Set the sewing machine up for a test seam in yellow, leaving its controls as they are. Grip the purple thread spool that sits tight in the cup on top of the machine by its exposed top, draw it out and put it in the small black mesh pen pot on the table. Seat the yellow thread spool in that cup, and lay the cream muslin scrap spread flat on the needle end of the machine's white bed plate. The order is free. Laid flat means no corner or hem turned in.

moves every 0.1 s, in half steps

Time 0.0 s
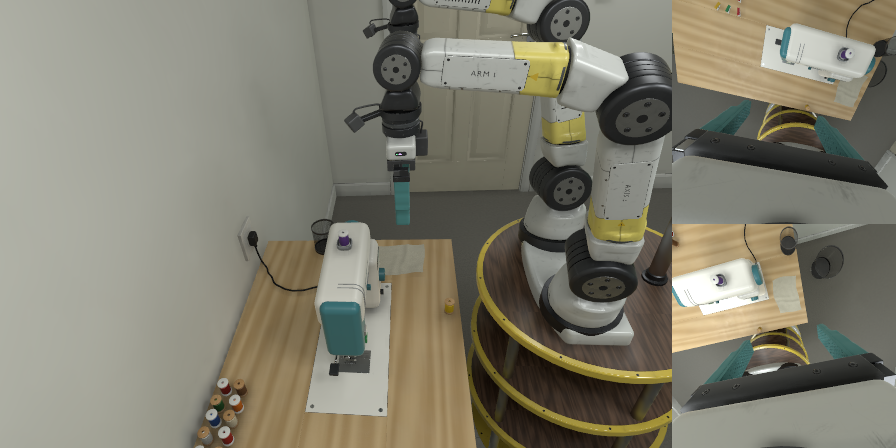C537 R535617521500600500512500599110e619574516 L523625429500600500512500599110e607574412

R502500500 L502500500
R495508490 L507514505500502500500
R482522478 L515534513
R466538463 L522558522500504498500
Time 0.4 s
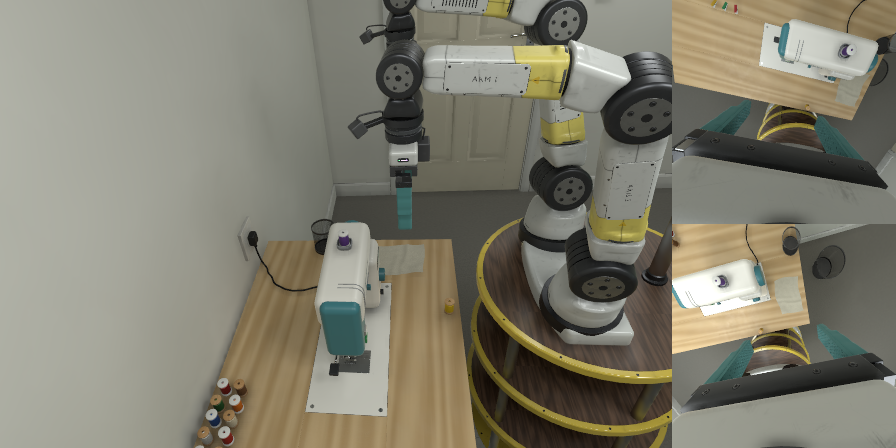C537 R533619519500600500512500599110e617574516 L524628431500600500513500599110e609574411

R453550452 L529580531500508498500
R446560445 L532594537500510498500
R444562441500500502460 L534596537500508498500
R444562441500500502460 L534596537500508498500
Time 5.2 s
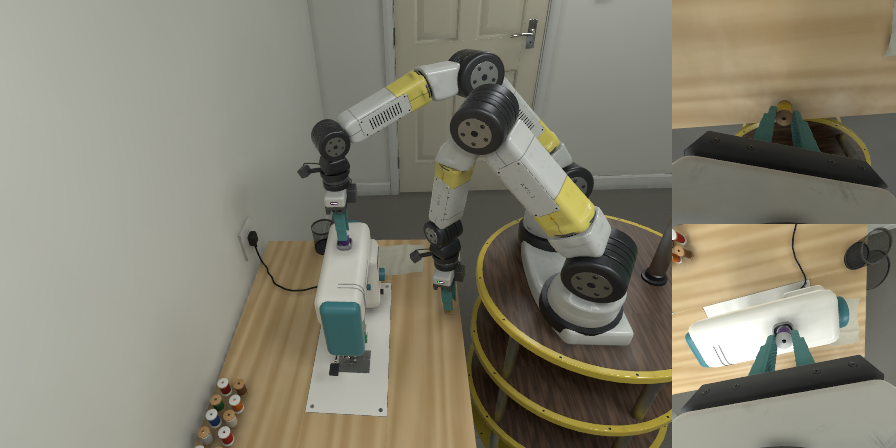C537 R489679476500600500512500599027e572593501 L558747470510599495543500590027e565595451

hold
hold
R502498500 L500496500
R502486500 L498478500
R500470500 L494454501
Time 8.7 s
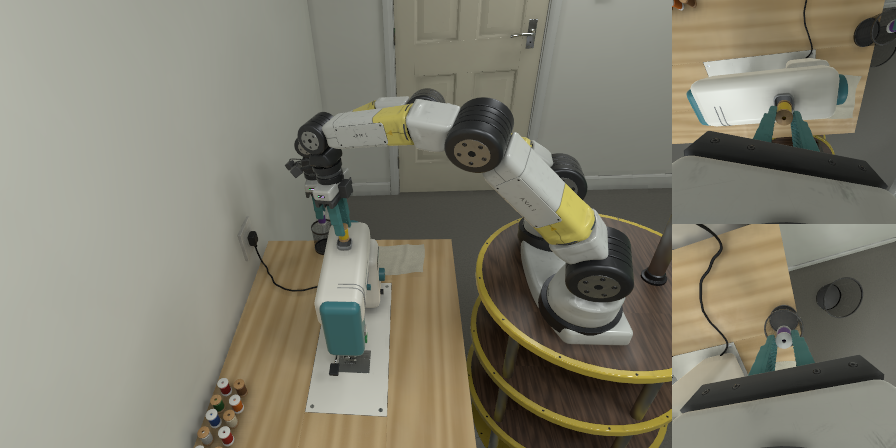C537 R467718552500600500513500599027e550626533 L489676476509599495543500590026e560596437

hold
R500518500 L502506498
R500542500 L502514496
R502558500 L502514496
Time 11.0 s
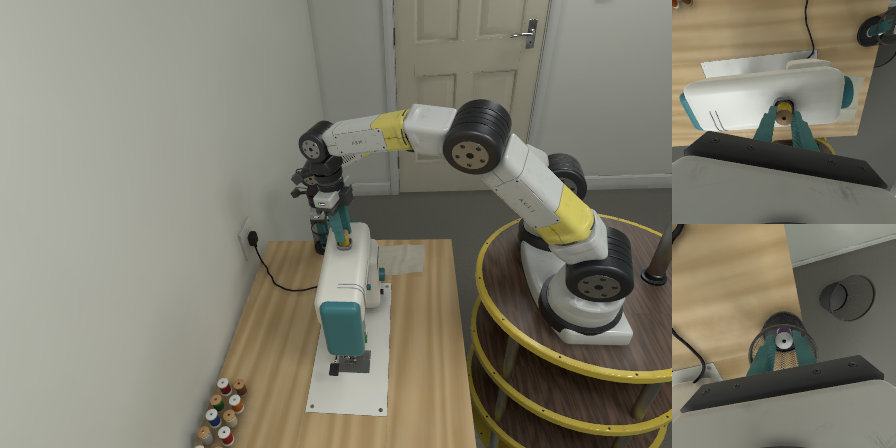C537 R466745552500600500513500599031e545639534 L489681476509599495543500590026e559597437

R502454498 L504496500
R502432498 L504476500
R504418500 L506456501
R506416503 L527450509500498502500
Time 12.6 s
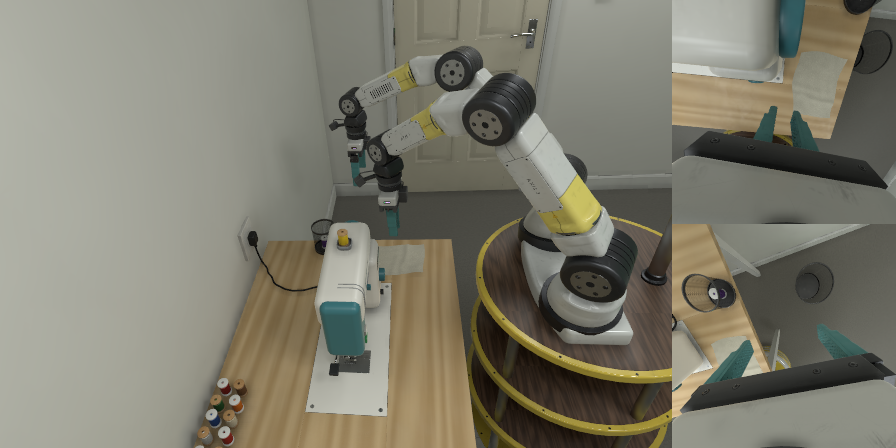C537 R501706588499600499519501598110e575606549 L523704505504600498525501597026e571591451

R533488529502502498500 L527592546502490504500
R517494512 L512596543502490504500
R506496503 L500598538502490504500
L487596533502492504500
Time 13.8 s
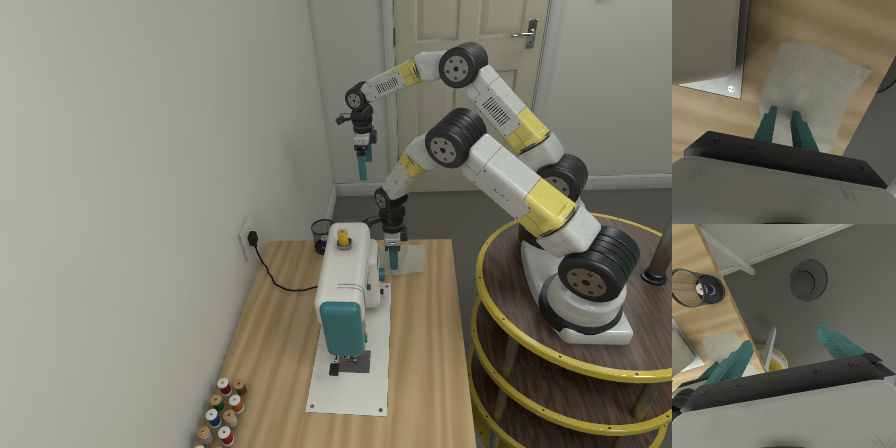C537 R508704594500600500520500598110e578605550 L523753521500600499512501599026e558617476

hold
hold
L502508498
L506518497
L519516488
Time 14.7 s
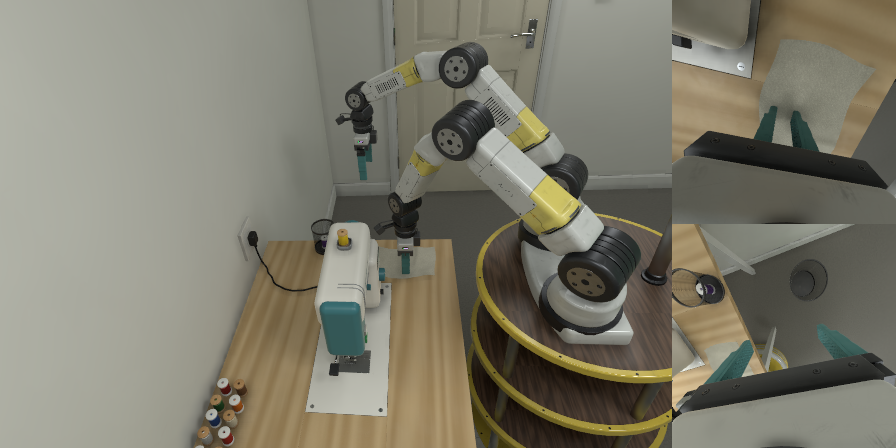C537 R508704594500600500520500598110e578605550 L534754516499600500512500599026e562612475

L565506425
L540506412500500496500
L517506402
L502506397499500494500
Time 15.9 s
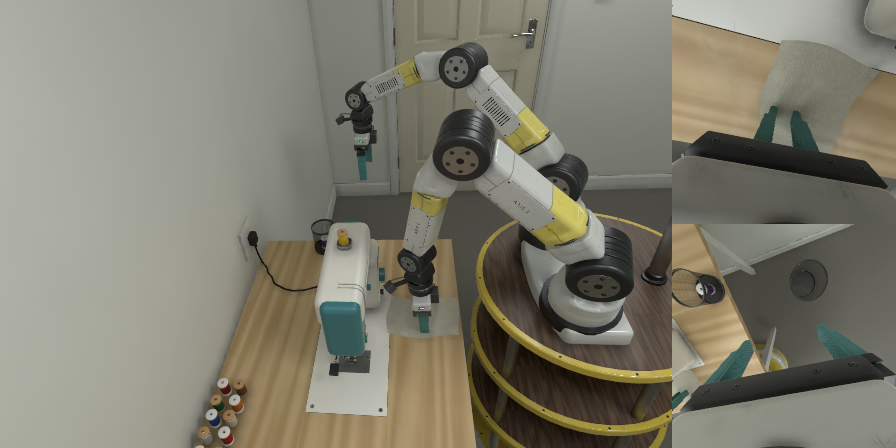C537 R508704594500600500520500598110e578605550 L538754458508600499512500599026e553602438

L490506398
L488506399
L486506399
L484506399500498502500
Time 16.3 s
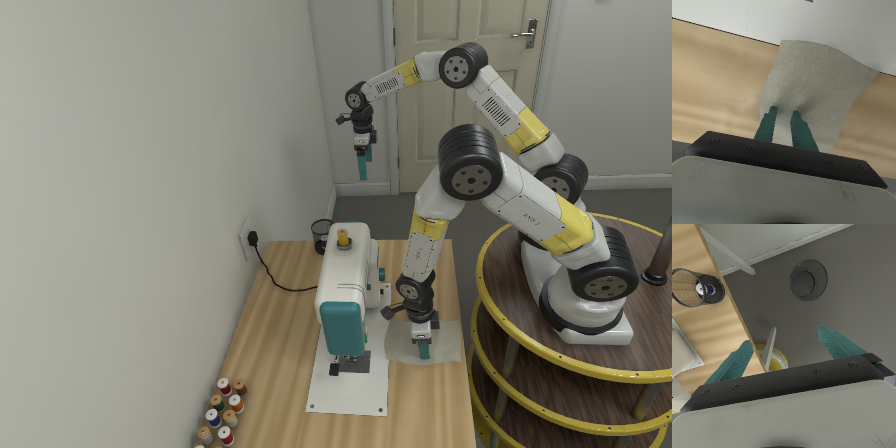C537 R508704594500600500520500598110e578605550 L535754437509600499512500599026e552602422

L482506399
L482506399500500502500
L480506401500500504500
L475506404500500504500
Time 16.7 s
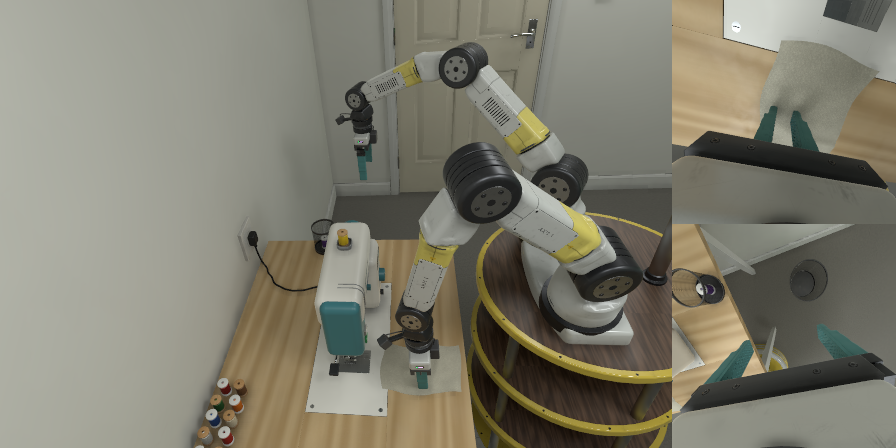C537 R508704594500600500520500598110e578605550 L531754416506600500512500599026e554602406

L465506409500500504500
L446506425500500504500
L426506445
L413506472500500502500
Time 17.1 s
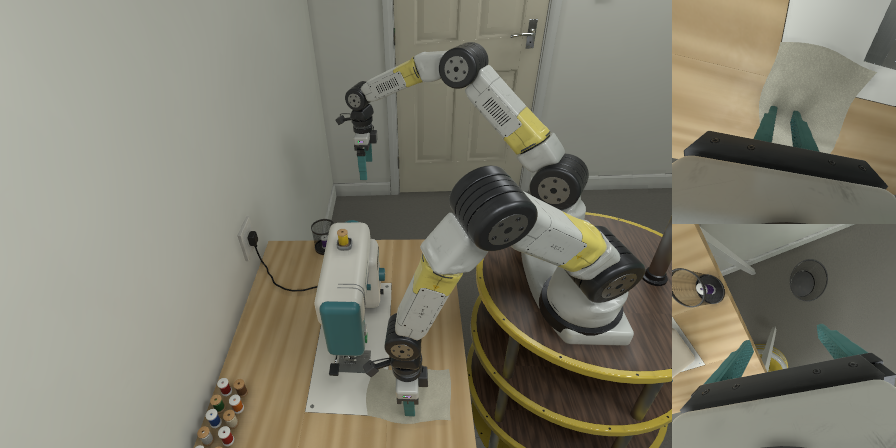C537 R508704594500600500520500598110e578605550 L518754397503600500512500599026e554607394

L407506495500500504500
L406506509
L407506515500500502500
L415506514500500502500
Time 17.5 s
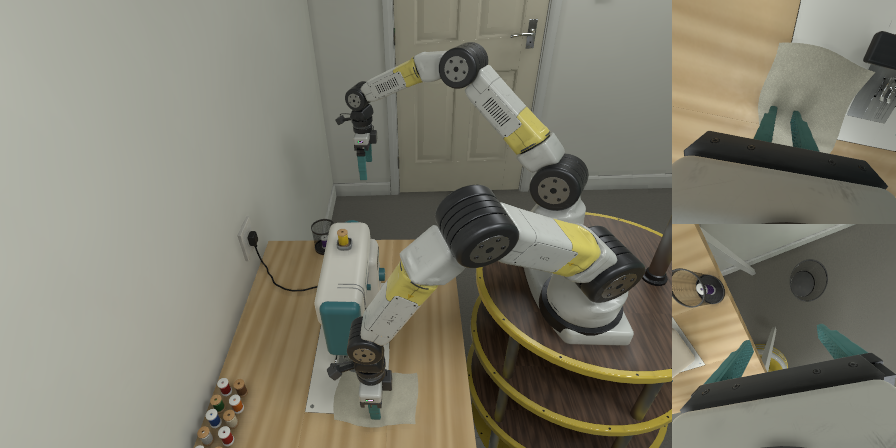C537 R507704594500600500520500598110e578605550 L500754398501600500512500599026e548614394

L429506513
L447506509500500502500
L464506505
L482506504
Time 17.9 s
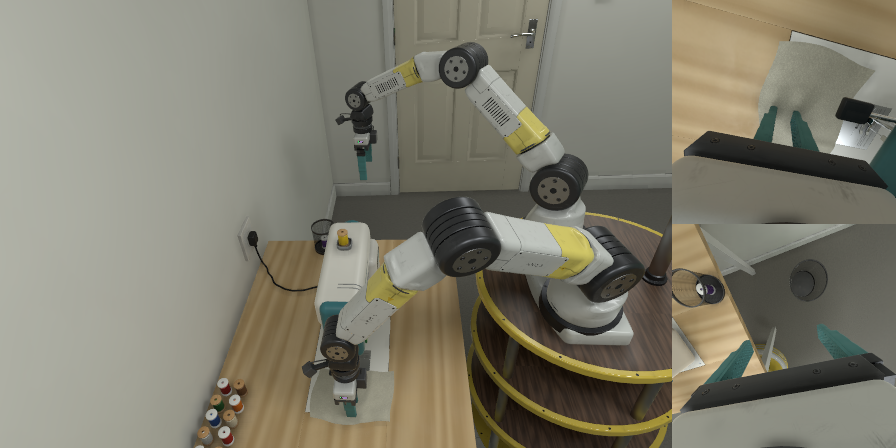C537 R508704594500600500520500598110e578605550 L485754400500600500512500599026e543620396

hold
hold
hold
L502480498
L504456496
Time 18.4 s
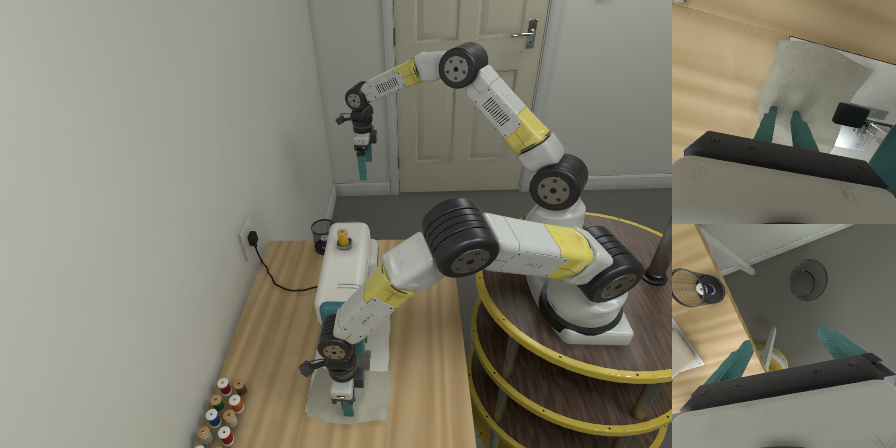C537 R507704594500600500520500598110e578605550 L484753400500600500512500599026e543619396

L508430483
L511412469500500500540
L510404463502500500540
L510404463502500500540
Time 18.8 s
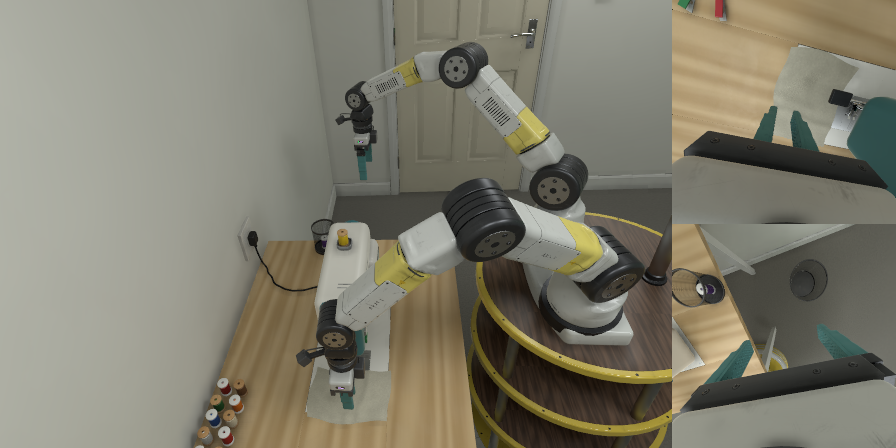C537 R508704594500600500520500598110e578605550 L485738396500600500512500599026e552609393

L511406465500500500540
L511412469500500500540
L508432479500500500540
L507456485500500500540
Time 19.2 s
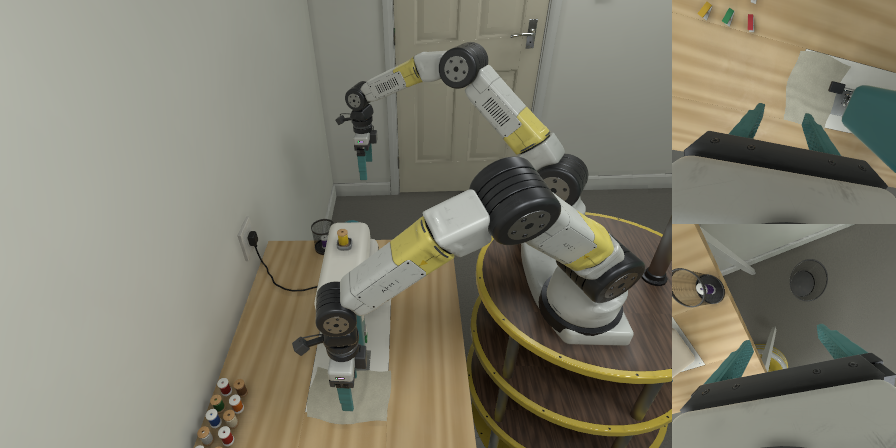C537 R508704594500600500520500598110e578605550 L487716388499600500512500599066e562600392

L505478491500500498540
L502492496500500498540
L502498500500500500534
R502498500 L502500500
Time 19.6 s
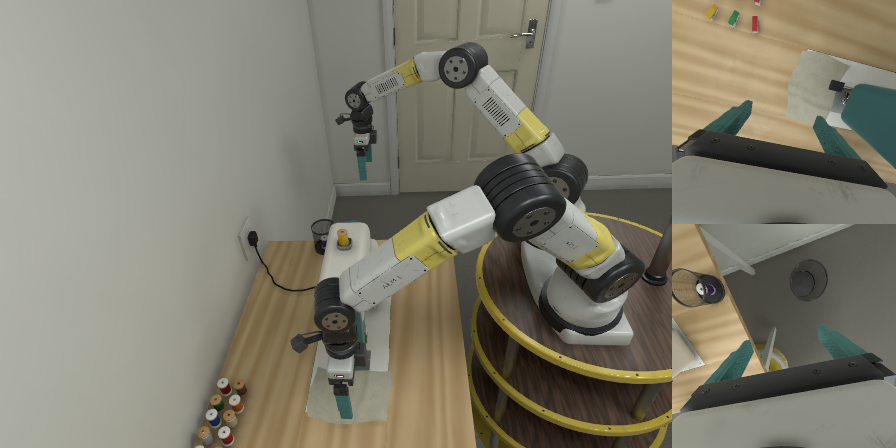C537 R507704594500600500520500598110e578605550 L488714387500600500512500599106e563599392

hold
hold
hold
hold
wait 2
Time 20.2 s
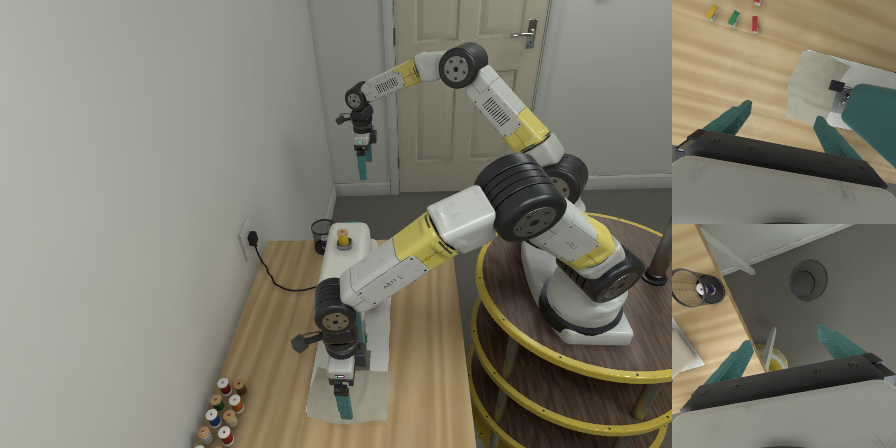C537 R507704594500600500520500598110e578605550 L488714387500600500512500599110e563599392

hold
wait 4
L502498502
hold
hold
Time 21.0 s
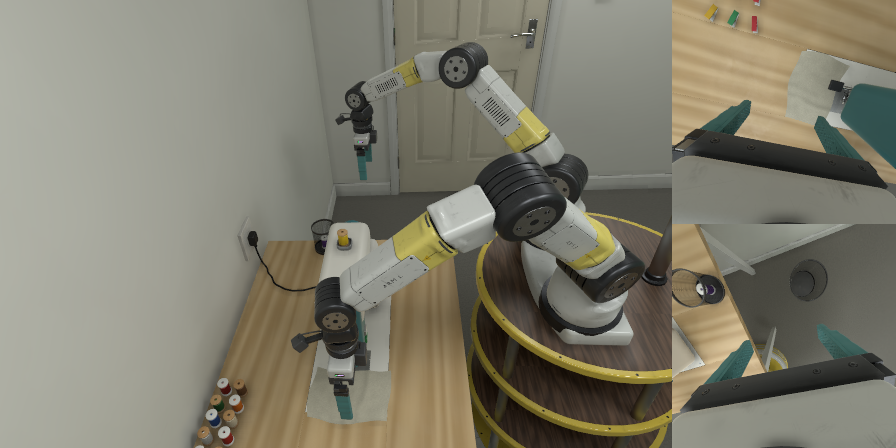C537 R507704594500600500520500598110e578605550 L488714388500600500512500599110e563599392

hold
hold
hold
hold
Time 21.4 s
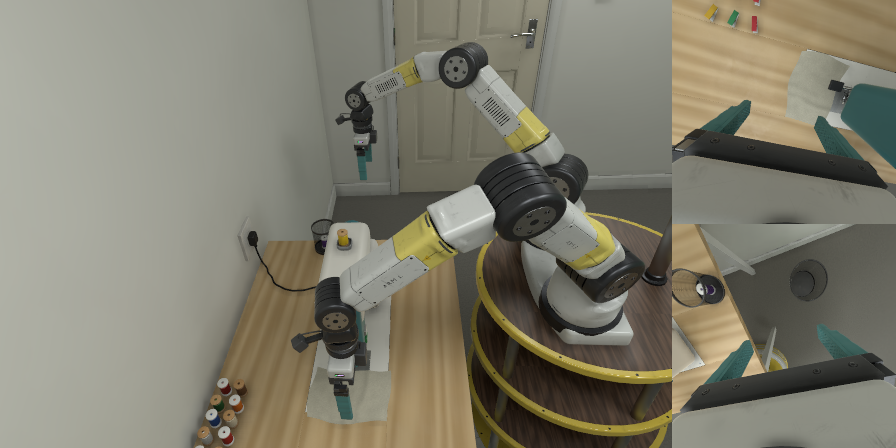C537 R507704594500600500520500598110e578605550 L488714388500600500512500599110e563599392

hold
hold
hold
hold
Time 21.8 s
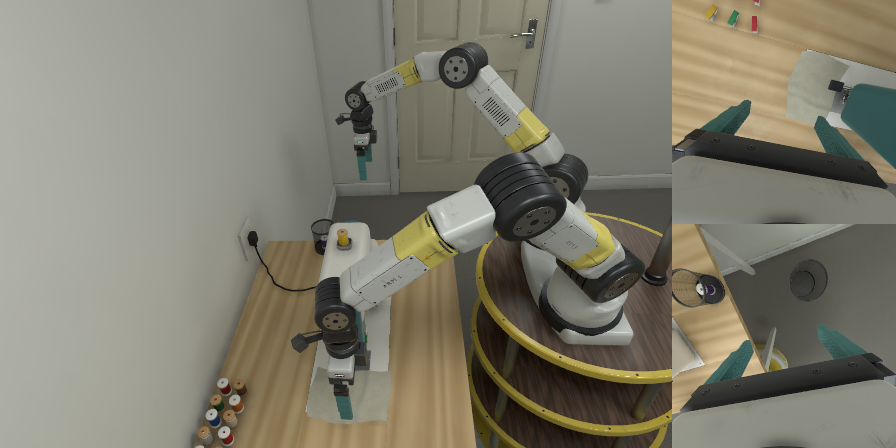C537 R507704594500600500520500598110e578605550 L488714388500600500512500599110e563599392

done
